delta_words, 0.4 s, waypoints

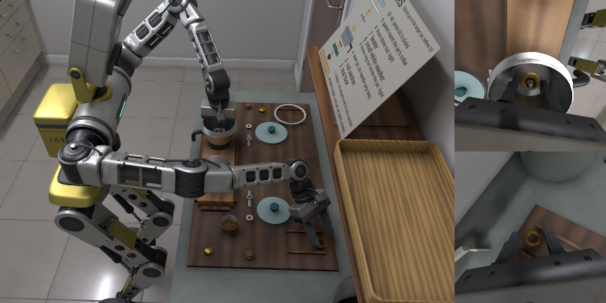R 274 979 660, 42 76 -49, -76 0 -65, 50. L -22 939 1053, 0 100 0, -99 0 13, 42. Base. Camera 1880, 0 70 71, 100 -1 0

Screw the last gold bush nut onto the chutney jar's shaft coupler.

R left 1 down 19 away 1 tipaway 0 close 7 L right 0 B500500500
